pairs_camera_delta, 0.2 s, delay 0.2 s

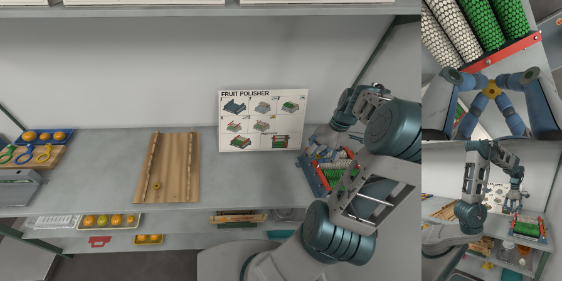R 431 62 733, 0 68 73, -94 24 -23, 21, tips 0 -20 155, 20 0 156, 0 20 155, -20 0 155. Base. Camera 719, 0 -68 -73

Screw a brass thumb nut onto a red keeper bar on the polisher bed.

position x=+16 y=+11 z=+12 rotation rx=+0.5 ry=-1.0 rz=-1.5 grip=-15 thumb thumb_x=+0 thumb_y=+22 thumb_z=-12 index index_x=-34 index_y=+0 index_z=-22 middle middle_x=+0 middle_y=-33 middle_z=-21 ring ring_x=+33 ring_y=+0 ring_z=-22 | base forward=+0 left=+0 turn_left=+0.0
